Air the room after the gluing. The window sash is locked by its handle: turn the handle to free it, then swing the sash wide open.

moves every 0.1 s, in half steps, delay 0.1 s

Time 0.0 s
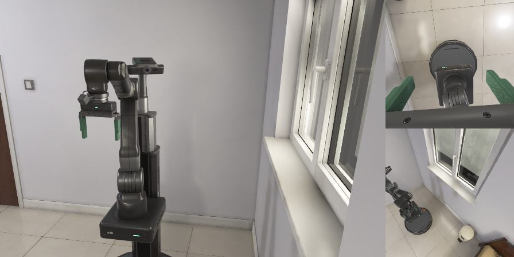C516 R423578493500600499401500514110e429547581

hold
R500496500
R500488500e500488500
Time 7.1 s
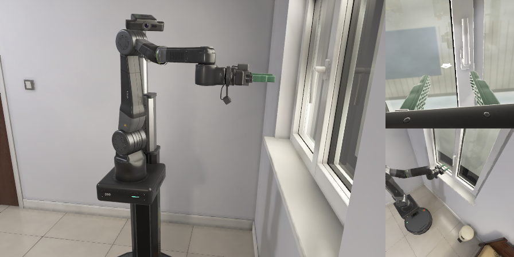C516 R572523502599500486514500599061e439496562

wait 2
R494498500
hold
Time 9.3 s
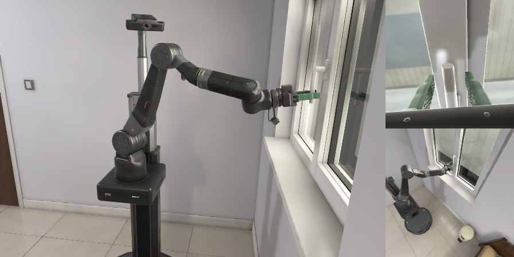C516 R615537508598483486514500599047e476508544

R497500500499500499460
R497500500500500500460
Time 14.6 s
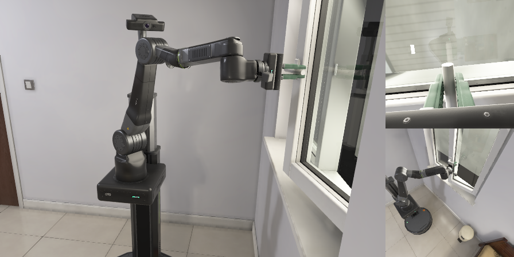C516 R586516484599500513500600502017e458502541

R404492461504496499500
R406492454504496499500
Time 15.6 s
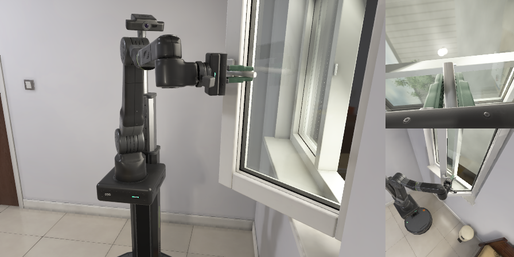C516 R540516454597499524501600502017e447506525

R447494410
R453494405504502502500
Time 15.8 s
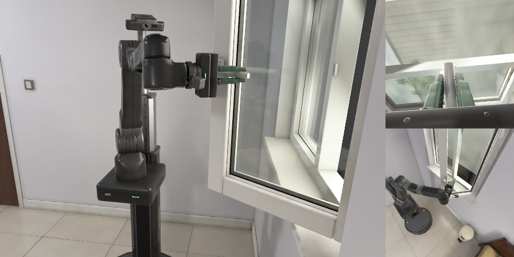C516 R534516444597499526501600501017e447510517

R460494406
R471494415
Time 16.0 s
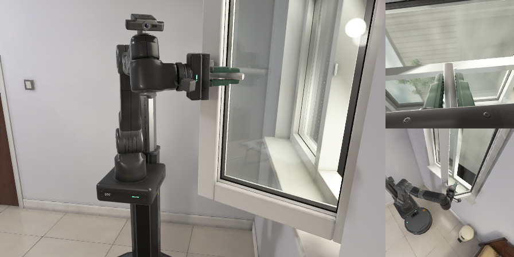C516 R529516434596499527501600501017e447515508

R479496430
R487496450
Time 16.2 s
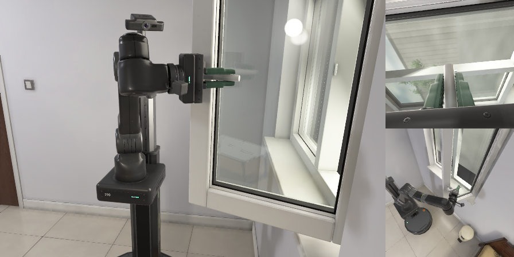C516 R526516425596499527501600502017e446520501

R493496466
R498496483
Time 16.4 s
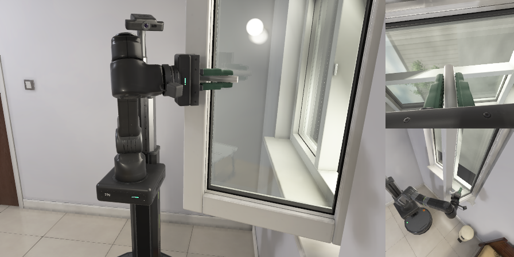C516 R524516420596499527501600502017e446523497

R500496494
hold
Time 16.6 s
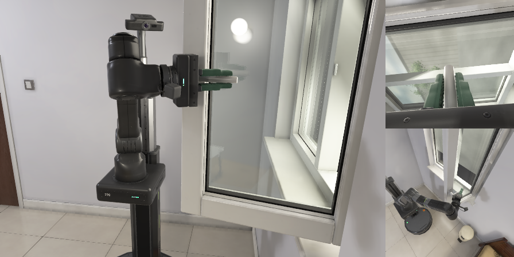C516 R524516419596499527501600502017e446524496

hold
R498490504500500500500
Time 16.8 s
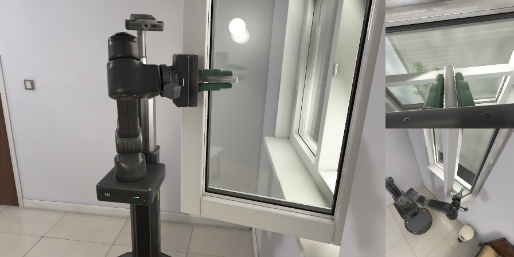C516 R524516419597499526501600502017e446524496

hold
hold
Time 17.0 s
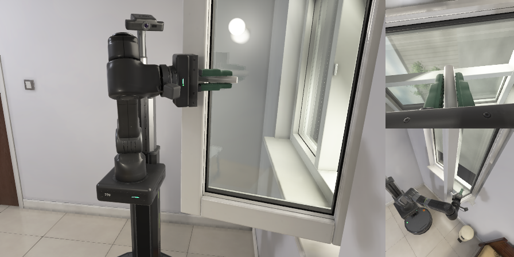C516 R524516419596499526501600502017e446524496

hold
R497488506
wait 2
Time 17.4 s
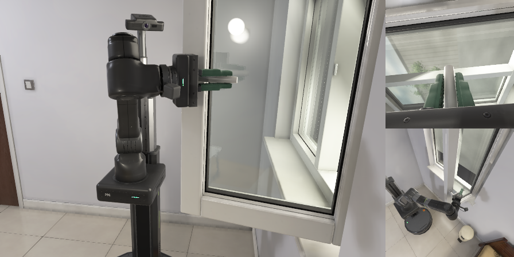C516 R524516419596499526501600502017e446524496

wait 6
R497496506500500500523
hold
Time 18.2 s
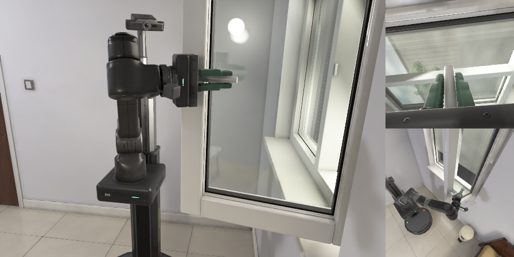C516 R524516419596499526501600502017e446524496

hold
R496498504
